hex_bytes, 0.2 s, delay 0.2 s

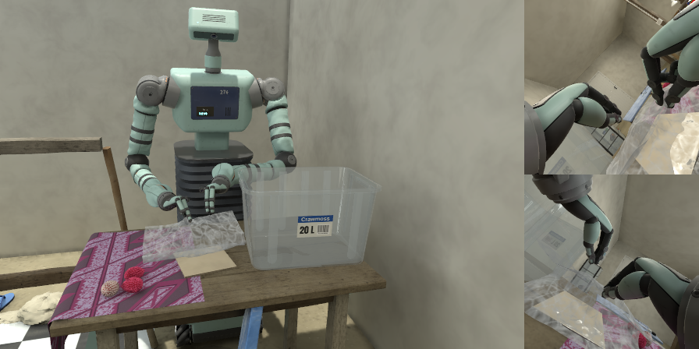R -221 410 1036, 56 60 -57, 24 -77 -59, 0, tips 11 36 105, 14 45 106, 5 38 53. L -152 374 1020, 0 73 -69, 12 68 72, 0, tips 12 -36 104, 18 -44 105, 3 -43 105. Camera 1109, 0 24 97, 100 -2 0

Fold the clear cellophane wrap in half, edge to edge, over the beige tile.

800800800800800800FED8008008008008008008008008008007F48068157F17EFFFF800800800800800800800800800
